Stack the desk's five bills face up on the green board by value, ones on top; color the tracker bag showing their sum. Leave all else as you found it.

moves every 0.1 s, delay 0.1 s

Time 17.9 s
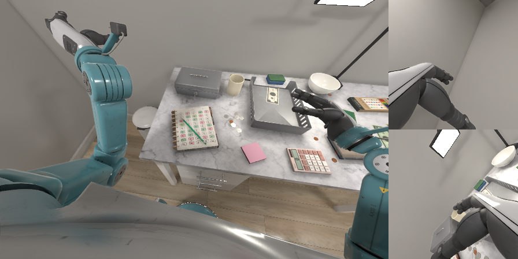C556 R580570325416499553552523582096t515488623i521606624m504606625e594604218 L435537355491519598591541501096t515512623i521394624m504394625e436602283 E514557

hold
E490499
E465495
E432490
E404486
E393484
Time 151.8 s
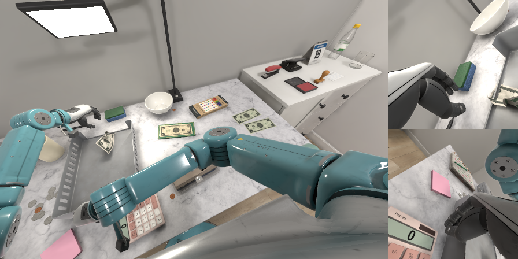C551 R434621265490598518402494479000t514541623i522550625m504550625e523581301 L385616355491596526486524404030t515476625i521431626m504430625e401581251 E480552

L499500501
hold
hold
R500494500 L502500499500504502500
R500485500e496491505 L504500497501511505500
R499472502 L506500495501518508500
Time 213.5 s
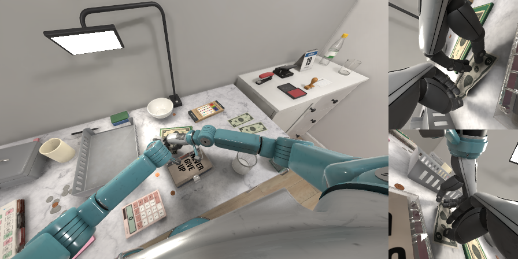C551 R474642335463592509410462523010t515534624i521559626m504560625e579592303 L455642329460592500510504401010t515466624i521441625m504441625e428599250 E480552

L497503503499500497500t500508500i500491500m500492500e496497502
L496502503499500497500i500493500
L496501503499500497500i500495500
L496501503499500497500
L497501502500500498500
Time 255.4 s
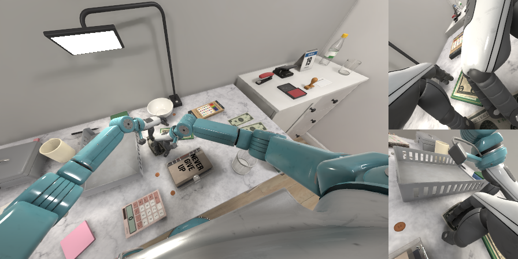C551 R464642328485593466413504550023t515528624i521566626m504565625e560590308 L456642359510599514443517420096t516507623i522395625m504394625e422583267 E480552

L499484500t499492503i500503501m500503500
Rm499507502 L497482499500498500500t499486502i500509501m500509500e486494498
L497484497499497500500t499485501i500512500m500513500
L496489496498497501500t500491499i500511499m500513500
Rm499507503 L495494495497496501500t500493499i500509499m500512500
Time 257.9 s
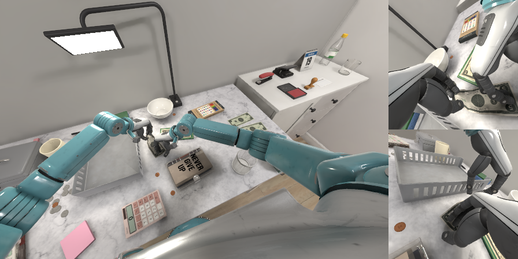C551 R464642328485593466413504550024t515528624i521566626m504566626e560590308 L445632346500600499469499405017t515469624i521438625m504437625e407581258 E480552

hold
hold
hold
Rm500508503
L500500500
Rm500507503
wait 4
Rm499506503 L499501501
hold
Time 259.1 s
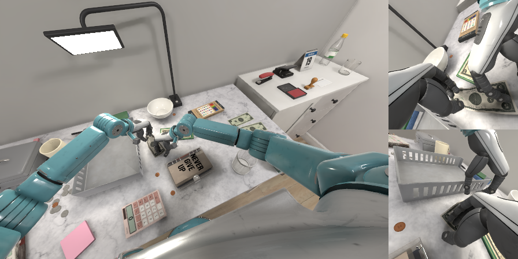C551 R464642328485593466413504550024t515528624i521566626m504567625e560590308 L445633345500600499469499405018t515470624i521438625m504437625e406582257 E480552

hold
hold
Rm500506502 L503506497
L505512494
L504516495
L502516498
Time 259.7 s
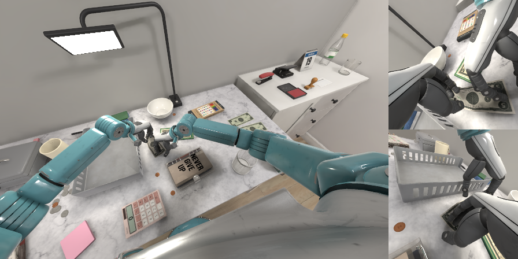C551 R464642328485593466413504550024t515528624i521566626m504567626e560590308 L446636343500600499469499405018t515470624i521438625m504437625e407584256 E480552

L500516500
L500514501500499500500
L498510503500498500500
L496505505500496500500
Rm499505502 L494502507500495500500
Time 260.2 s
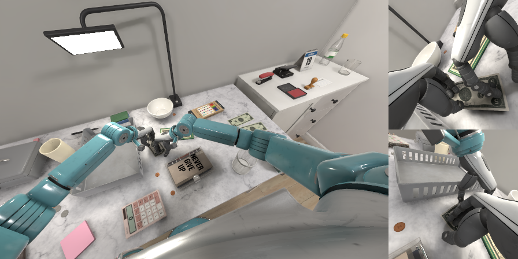C551 R464642328485593466413504550024t515528624i521566626m504567625e560590308 L446642344500600499471499404018t515470624i521438625m504437625e409586256 E480552

L495501507500495500500
L495500507500495500500
L495500506500495500500
L495500506500495500500
L495501506500496500500
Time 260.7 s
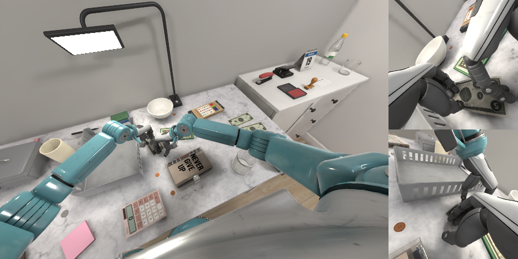C551 R464642328485593466413504550024t515528624i521566626m504567625e560590308 L443643347500600499479499402018t515470624i521438625m504437625e411585257 E480552

L495501506500496500500
L496501505500496500500
L496500505500496500500
L496500505500496500500
Rm500504502 L497500504
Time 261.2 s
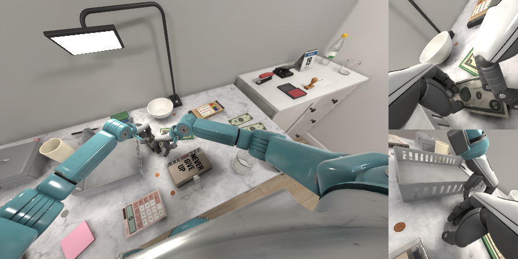C551 R464642328485593466413504550024t515528624i521566626m504567625e560590308 L441643350500600499487499401018t515470624i521438625m504437625e412585259 E480552

hold
hold
hold
R502495499 L500494500
R504486501501501500500t500497500i500503500m500507502e508494506 L500487500
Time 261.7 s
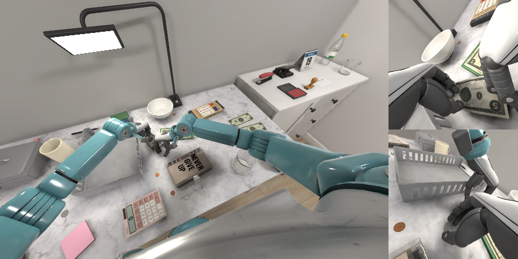C551 R464642328485593466413504550024t515528624i521566626m504567626e560590308 L440643350500600499489499401018t515470624i521438625m504437625e413585259 E480552

R507477510508505501500t500492500i500508500m500509500e514493506 L499481500e492492502
R510475520516508502500t500487500i500513500m500510498 L499479500
R511479526521511503500t500483500i500516500m500512498 L498478501
R511484529523513503500t500482500i500517500m500514499 L497479502
R510486530523513503500t500481500i500518500m500516500 L495482503
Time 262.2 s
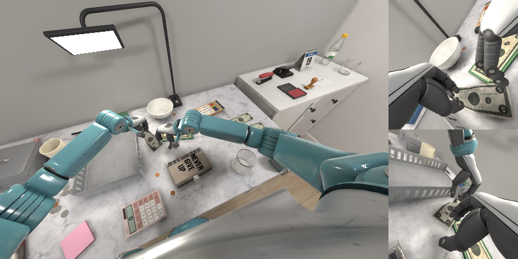C551 R468631337479597491421488560055t515512625i521582626m504583625e568589309 L440632351500600499489499401018t515470624i521438625m504437625e409582260 E480552

R509488527522511502500t500482500i500518500m500517500 L495486503
R507491521517509502500t500484498i500512499m500516499 L497492502
R505494514512506501500i500509498
R503497508506503501500m500505500
R501499503502501500500
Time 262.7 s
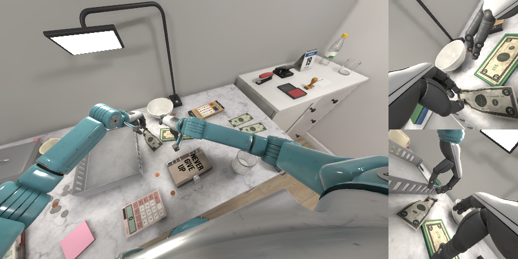C551 R472626350476594524432466565096t515489623i521604625m504605625e571593304 L438627352501600499489499401018t515470624i521438625m504437625e408579261 E480552

Ri500501500
hold
hold
hold
R489501498498501497500t500508502i500497501m500497500 L498492494
R478502496495502494500t500510502i500492502m500492500 L495481488t500503500i500497500m500497500
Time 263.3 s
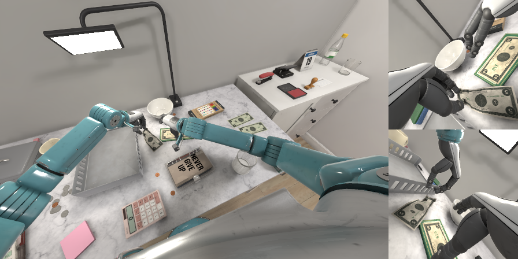C551 R472626350477594525432466565096t515488623i521606624m504606625e571594303 L438627352500600499489499401018t515470624i521438625m504437625e408579261 E480552

R469502494493502491500i500489501m500489500 L488471479501499501500t500508500i500491500m500491500
R467503493492502489500t500506500i500494500m500495500 L483466472502499501500t500513500i500486500m500487500
R465503493492503489500i500497500m500496500 L475469466504498502500t500516500i500483500m500484500
R465503492492503489500t500504500i500499500 L468476462507497503500t500518500i500483500m500483500
R470502493493502491500t501515501i500490501m500493500 L464481460508497504500t500519500i500483500m500482500e465491451
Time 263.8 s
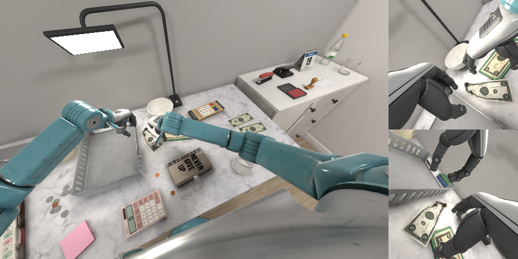C551 R458628347493599514431485571082t515499624i521596626m504597625e549591306 L431613340499600503491503400043t515482625i521424625m504424625e396577251 E480552

R477501495495501493500t500502500i500499500m500499500 L463484460509497504500t500519500i500483500m500482500e467487448
R487501498497501496500t500496500 L462485460509497504500t501518499i500483500m500482500
L462486460509496504500t501513498i500488499m500487500
L463485462509496504500i500493499
L466487464508497504500
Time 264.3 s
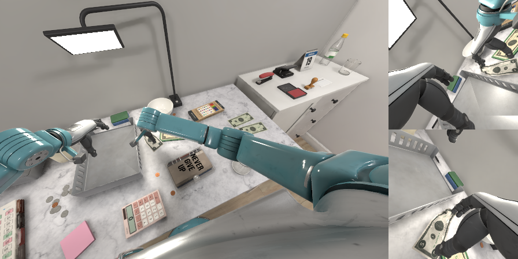C551 R448629344504600506432499573078t515501625i521594626m504594625e534585306 L411604319490598519496519402096t515510624i521396625m504396626e380570222 E480552

L473490472506498503500
R500500500 L482493481504498502500
L491497491502499501500
L497499497
L499500500
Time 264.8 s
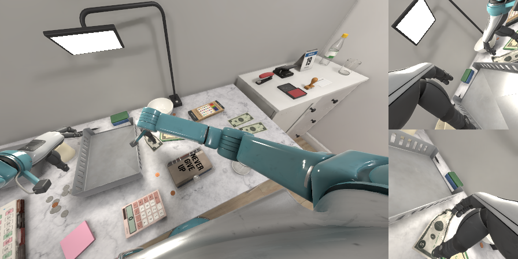C551 R448628344504600506432498573080t515500625i521594626m504594625e534586306 L399599306485594529499529404096t515513623i521394624m504394625e375557203 E480552

hold
R500501500
R500508500
R499515501
R498520502
R498521502e497500498
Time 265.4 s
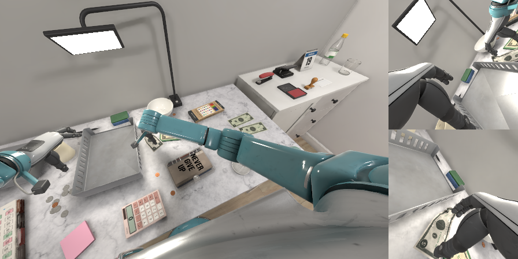C551 R448632344504600506432498573080t515500625i521594626m504594625e534586305 L399599306485594529499529404096t515513623i521394624m504394625e375557203 E480552

R498519502e497498500
R498514503e497497501
R497512503e496497501
R497511503e495497501
R498510502e497497501
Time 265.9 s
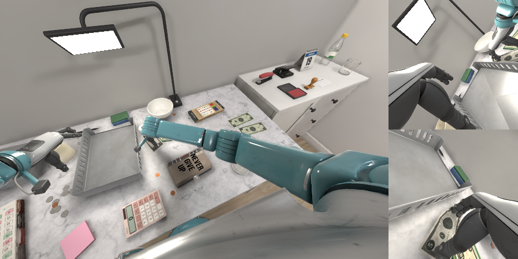C551 R447641346504600506432498573080t515500625i521594626m504594625e532585305 L399599306485595529499529404096t515513623i521394624m504394625e375557203 E480552

R499507501t500499500i500501500e498497501
R500504500t500501500i500499500m500499500e500498501
hold
hold
hold
